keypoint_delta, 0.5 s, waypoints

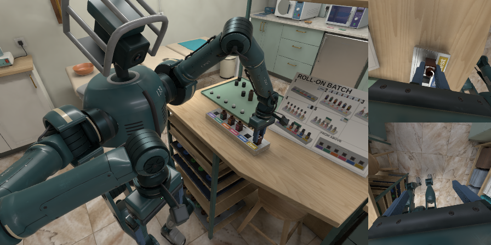R -71 454 251, 0 100 0, -64 0 -77, 110. L 304 624 705, -1 100 0, -85 -1 -52, 25. Base. Camera 685, -2 60 80, 100 4 0

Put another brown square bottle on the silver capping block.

R500500500 L500500500486500491514500509
